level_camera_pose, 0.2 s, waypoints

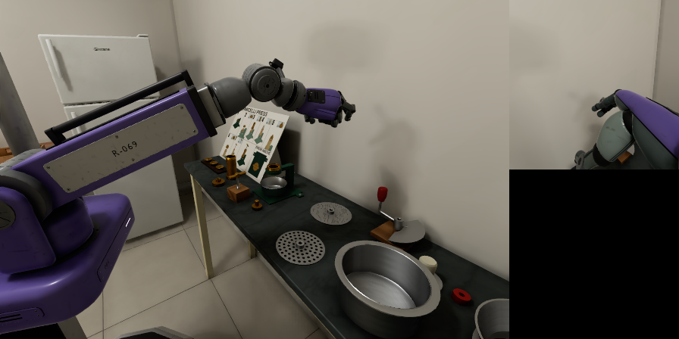R 191 124 609, 38 65 66, 92 -21 -32, 73, tips 15 4 122, 24 93 122, 6 91 123, -9 31 79, -18 33 70. Base. Camera 447, -1 40 92, 100 3 0
R548531402538565566592479468073t500500500i500500500m500500500r500500500l500500500 B500500500

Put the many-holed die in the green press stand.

R535534425527576559596473492059t500505500i500490501m500491500
